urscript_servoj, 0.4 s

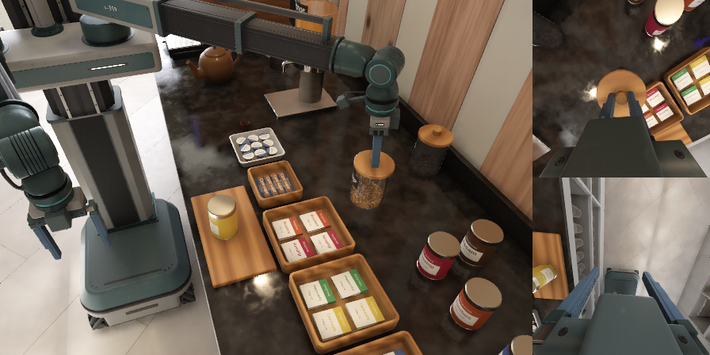R joints -20 117 178 0 -90 20, 706 66 211, 0 0 -100, 0 -100 0, 80. L joints 42 205 194 -2 -84 17, 654 734 212, 5 10 -99, 86 -52 -1, 23. Torso joints 861. Camera 1242 268 828, -68 22 -70, 31 95 0
servoj([-0.3440, 0.117, 0.178, 0.0000, -1.5713, 0.3439]) # right
rq_move(0) # right
servoj([0.7406, 0.205, 0.194, -0.0371, -1.4664, 0.2898]) # left
rq_move(183) # left
set_torso([0.861])

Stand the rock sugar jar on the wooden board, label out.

servoj([0.6170, 0.176, 0.166, -0.0604, -1.4887, 0.5640]) # left
rq_move(254) # left
